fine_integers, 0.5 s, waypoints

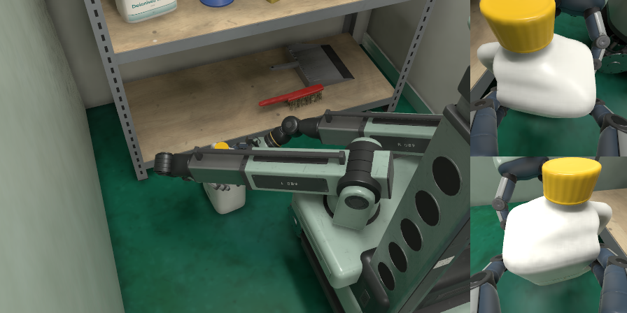R 412 374 178, 6 78 -62, 100 -8 0, 108, tips 0 -63 146, 12 62 147, -12 62 147. L 405 445 176, 17 -66 -73, -97 -25 0, 105, tips 0 62 146, 12 -61 149, -12 -60 147. Camera -479 667 1424, 59 -19 -78, -32 -95 -1
41231,37383,17762,-17534,-16253,-8553,10785,0,-6323,14619,1151,6153,14697,-1152,6191,14714,40516,44523,17629,20298,-15796,7953,10518,0,6189,14648,1152,-6111,14875,-1151,-5965,14695

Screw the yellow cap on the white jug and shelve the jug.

41421,37222,19536,-17593,-16212,-8566,9043,0,-2830,14555,1151,3342,14813,-1152,3314,14822,41008,44384,19480,20372,-15647,8016,9021,0,2542,14627,1152,-5613,14974,-1152,-3267,14795
